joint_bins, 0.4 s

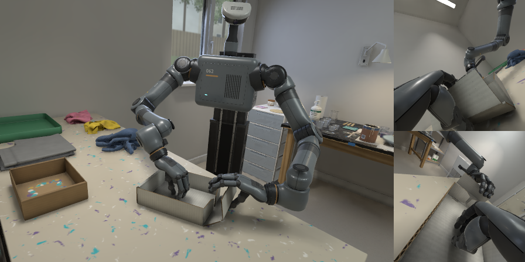R joints 34 34 -46 96 73 -59 -40, 530 -12 21, 3 9 -100, 11 99 9, 15, tips 17 31 123, 25 63 125, 6 63 124, -14 63 121. L joints 14 39 -13 82 129 -65 -88, 543 149 67, 19 -76 -63, -21 59 -78, 80, tips 16 2 124, 28 -94 125, 6 -94 125, -17 -94 121. Torso joints 693. Base. Camera 1173 292 482, -89 -34 -31, -38 92 7

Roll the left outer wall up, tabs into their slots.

128 128 128 129 128 128 128 74 128 128 128 128 128 128 128 128 128 128 128 128 147 116 129 105 140 79 116 176 128 127 129 128 128 128 128 128 128 128 128 128 128 128 128 128
